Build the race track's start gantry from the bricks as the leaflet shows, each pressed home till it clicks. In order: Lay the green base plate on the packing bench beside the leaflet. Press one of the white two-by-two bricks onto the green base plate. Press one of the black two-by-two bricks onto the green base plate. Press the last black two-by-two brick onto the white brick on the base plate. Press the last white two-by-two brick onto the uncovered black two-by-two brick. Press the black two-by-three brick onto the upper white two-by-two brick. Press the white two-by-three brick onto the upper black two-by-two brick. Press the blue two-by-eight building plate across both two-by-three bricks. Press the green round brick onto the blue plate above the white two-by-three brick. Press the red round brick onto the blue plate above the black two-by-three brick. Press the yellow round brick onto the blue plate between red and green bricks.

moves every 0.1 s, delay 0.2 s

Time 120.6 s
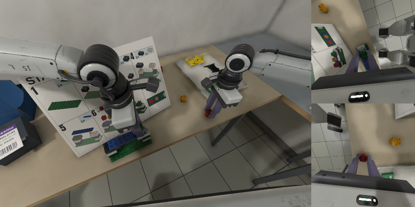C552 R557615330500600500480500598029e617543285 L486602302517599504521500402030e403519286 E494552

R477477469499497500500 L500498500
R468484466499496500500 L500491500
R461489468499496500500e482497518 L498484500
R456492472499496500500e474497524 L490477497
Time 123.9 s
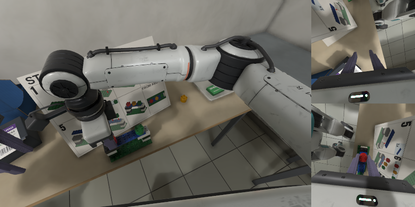C552 R464601291500600500455500590029e538539306 L404600277500600500521500402048e363534214 E494552

R500508500
R500510500
R500510500
R500511500
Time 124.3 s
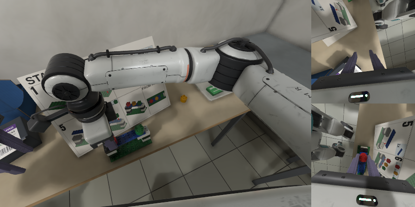C552 R464602291500600500455500589029e538539307 L404600277500600500521500402048e362534214 E494552

R500510500
R501506500
R501502500e499497500
R500501500
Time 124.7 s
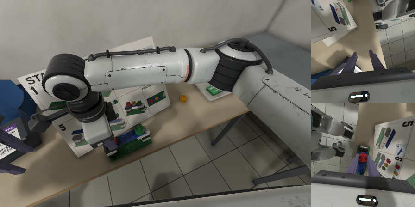C552 R464602291500600500455500589029e538539307 L404600277500600500521500402048e362535214 E494552

R500501500
hold
hold
R500501500500500500518
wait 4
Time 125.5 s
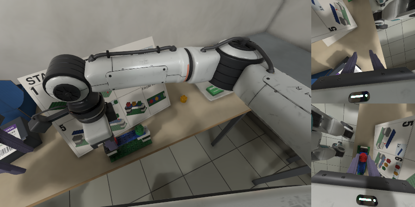C552 R464602291500600500455500589030e538539306 L404600277500600500521500402048e363534214 E494552

hold
R500495500
R500488500
R505480502
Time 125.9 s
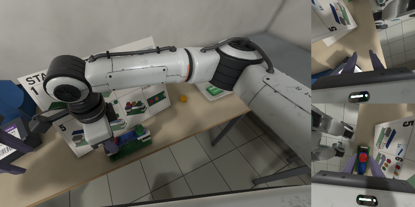C552 R464602291500600500455500589048e538539306 L404600277500600500521500402048e363535214 E494552

R513474505
R525478512500499500500
R538490517500498499500
R546501522500497499500
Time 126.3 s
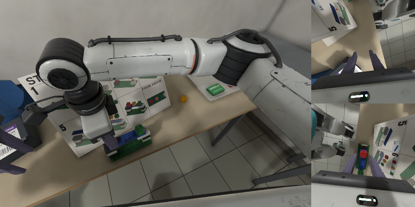C552 R468593293499600500455500589048e544534308 L404600277500600500521500402048e363535214 E494552

R548507525
R546511527499498500500
R543512530500497500500e544503497
R540513533500497499500
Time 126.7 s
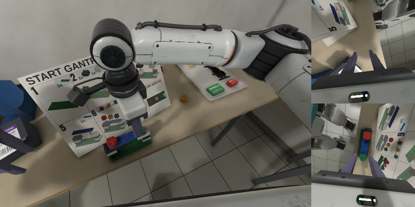C552 R488594303500600500452500588048e565537310 L404600277500600500521500402048e363535214 E494552

R538513536500498499500
R536513538500498500500
R535514539500497500500
R534514541501497499500
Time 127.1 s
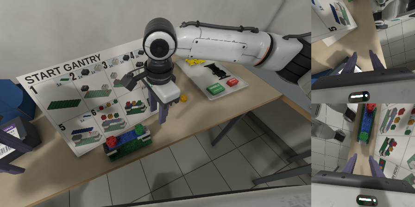C552 R505599318499600500449500586048e581538307 L404599277500600500521500402048e363534214 E494552

R533514541501498499500
R531514539500498500500
R530513538500497500500
R527511533501497500500e507498497
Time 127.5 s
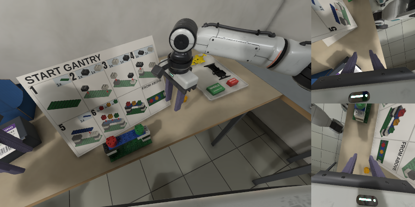C552 R521606338500600499445501584048e588541304 L404600277500600500521500402048e363534214 E494552

R522509527501498500500e504499498
R516507520501498499500
R511505514
R507502509501499500500
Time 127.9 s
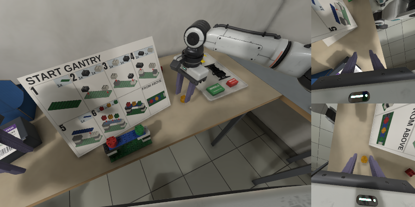C552 R531611350500600499442501581048e590542303 L404600277500600500521500402048e363535214 E494552

hold
hold
hold
hold
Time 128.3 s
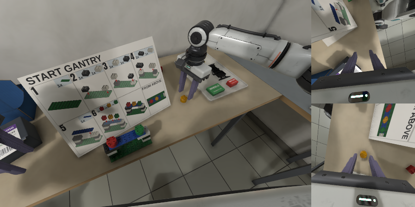C552 R533611352500600500441500581048e590542303 L404600277500600500521500402048e363535214 E494552

R499506500
R498513500500501500500
R498517500
R499516500
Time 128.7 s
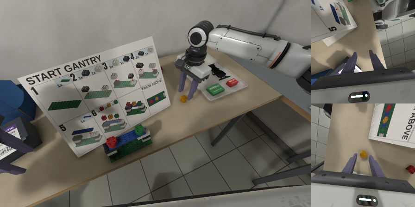C552 R533614352500600500442500581048e590543303 L404600277500600500521500402048e363535214 E494552

R500513500
R501509500
R500505500
hold
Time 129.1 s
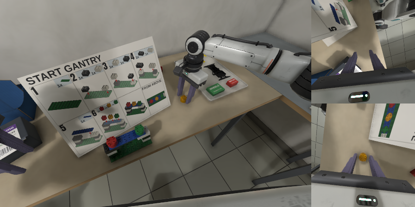C552 R532619352500600500442500581048e589546303 L404600277500600500521500402048e363535214 E494552

R500500500
R500500500500500500468
hold
hold
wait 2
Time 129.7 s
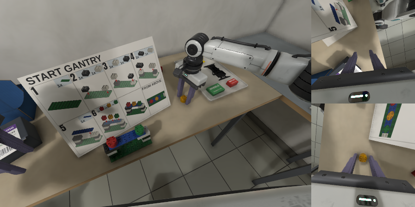C552 R532620352500600500442500581042e589546303 L404600277500600500521500402048e363535214 E494552

hold
hold
hold
R500493500
R500484499
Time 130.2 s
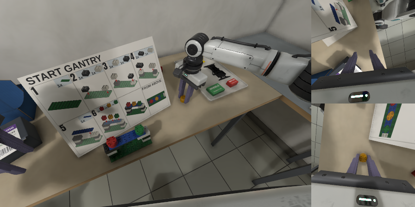C552 R532620352500600500442500581030e589546303 L404600277500600500521500402048e363534214 E494552

R496474496
R490469491500501500500
R480469482500502500500e497484503
R472473473499503500500
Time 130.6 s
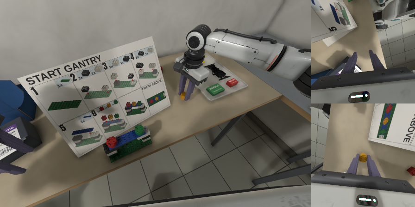C552 R530610350500600501442499582030e590542303 L404600277500600500521500402048e363534214 E494552

R467479468499503499500
R464485466499502500500
R463488465500502500500
R463489465500503500500
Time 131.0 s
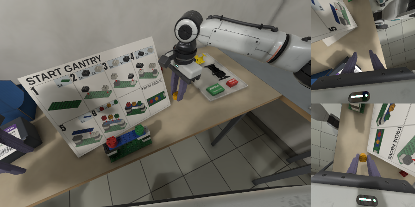C552 R515600335500600500446500584030e585538306 L404600277500600500521500402048e363534214 E494552

R463490465499503500500
R463490465499502501500e475493506
R464490465500502501500
R464490465500503500500
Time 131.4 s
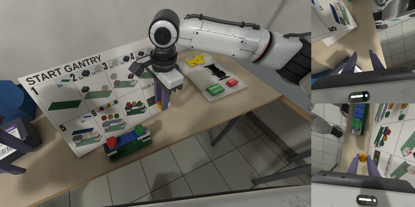C552 R499595320500600500449500586030e574536308 L404600277500600500521500402048e363534214 E494552

R463490465499503500500
R463492465499502500500
R465497467500502500500
R470504471500503501500
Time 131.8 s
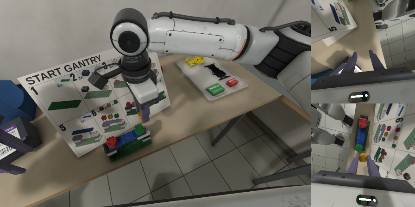C552 R483591304501600500453500588030e559534310 L404600277500600500521500402048e363534214 E494552

R479513480
R488519489
R495518496
R499513499500500500500
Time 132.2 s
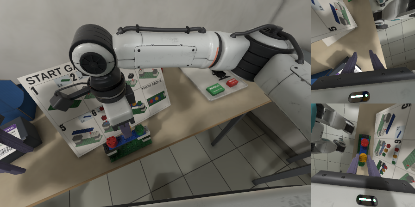C552 R475596297500600500455500589030e549536309 L404600277500600500521500402048e363534214 E494552

R500507500
hold
hold
R500502500
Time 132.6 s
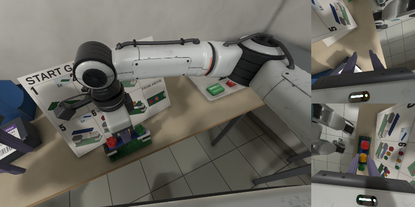C552 R474600297500600500455500589030e548538309 L404600277500600500521500402048e363534214 E494552

R500503500
R500503500
hold
hold
hold
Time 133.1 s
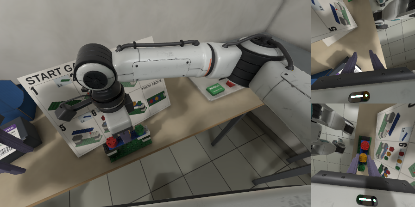C552 R474601296500600500455500589030e548539309 L404600277500600500521500402048e363534214 E494552

R500502500
R500505500
R500506500
R500507500
R500510500
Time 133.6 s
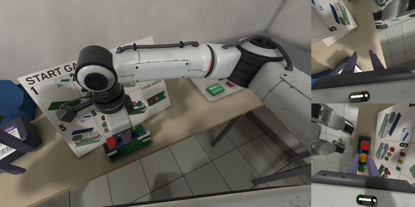C552 R474602297500600500455500589030e548540309 L404600277500600500521500402048e363534214 E494552

R500510500
R501510500
R501509500
R501505500
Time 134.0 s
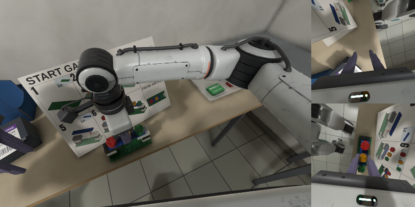C552 R474602297500600500455500589030e548540309 L404600277500600500521500402048e362535215 E494552

R501501500
hold
R500500500
hold
